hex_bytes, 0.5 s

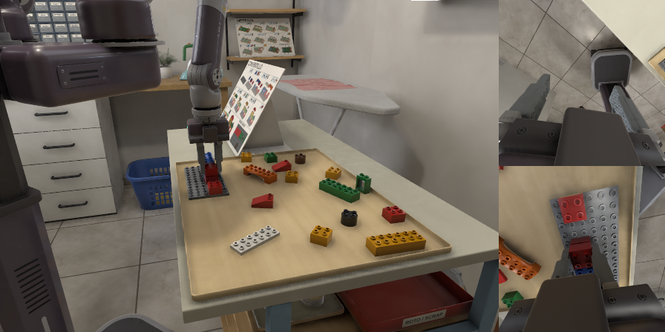R -104 312 784, 0 100 0, -97 0 -23, 31. L -411 50 1130, 0 100 -1, 68 0 -73, 94. Base. Camera 362, -1 37 93, 100 2 0

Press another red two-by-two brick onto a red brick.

82080781A800800800CD9800800800800800800000800800800
